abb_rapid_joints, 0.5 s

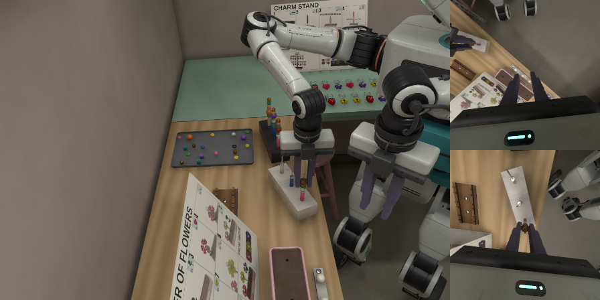R joints 115 49 -116 118 -79 77 25, 396 -208 120, 0 0 -100, -63 77 0, 20. L joints 112 4 -89 57 107 -105 55, 520 20 298, 0 0 -100, 0 100 0, 30. Torso joints 334. Base. Camera 1020 138 864, -53 -54 -66, -66 75 -9
T_ROB_R: MoveAbsJ [114.8,49.3,-115.5,118.3,-78.7,77.0,24.9], vmax, fine, tool0;
T_ROB_R: g_MoveTo 20.3;
T_ROB_L: MoveAbsJ [112.2,4.3,-88.7,56.5,107.2,-104.6,54.8], vmax, fine, tool0;
T_ROB_L: g_MoveTo 30.3;
Set_torso [333.6];
Set_base [0.0,0.0,0.0];

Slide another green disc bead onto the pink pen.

T_ROB_R: MoveAbsJ [116.3,49.6,-114.2,118.0,-76.7,79.0,24.4], vmax, fine, tool0;
T_ROB_R: g_MoveTo 35.3;
T_ROB_L: MoveAbsJ [112.3,4.3,-88.6,56.6,107.2,-104.6,54.8], vmax, fine, tool0;
Set_base [0.3,0.0,0.0];
